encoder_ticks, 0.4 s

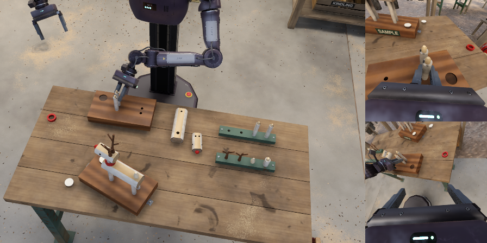R joints 68 135 -72 122 -46 43 -93, 318 -456 261, 52 44 -73, 32 -89 -31, 110. L joints 45 17 -82 102 8 -68 -119, 516 -119 102, 76 -28 -58, -34 -94 0, 17. Torso joints 740. Base. Camera 1550 259 1547, -55 -3 -83, -15 99 6
2816,3579,1233,3436,1525,2537,985,110,2557,2238,1119,3212,2144,1270,692,17,740,0,0,2048

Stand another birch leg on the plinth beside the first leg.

2816,3578,1233,3435,1525,2537,985,110,2556,2237,1120,3210,2143,1270,692,34,739,0,0,2048
